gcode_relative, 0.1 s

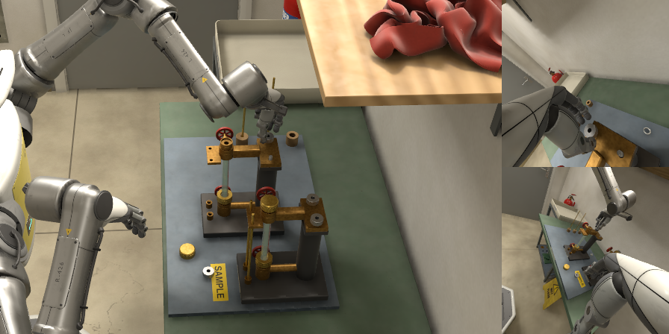R 313 -261 298, 0 0 -100, 79 61 0, 104, tips 9 -10 133, 25 112 135, 7 113 135, -11 113 131. L 685 75 266, 0 -1 -100, -55 -84 1, 33, tips 15 -26 134, 26 -75 136, 7 -76 136, -11 -44 71. Base. Camera 385 -1308 1472, 14 72 -68, 99 -14 5

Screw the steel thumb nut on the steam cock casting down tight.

T2 G91 G1 X-0.1 Y-0.2 Z-3.4 A0.1 B-0.2 C6.7 S33.0
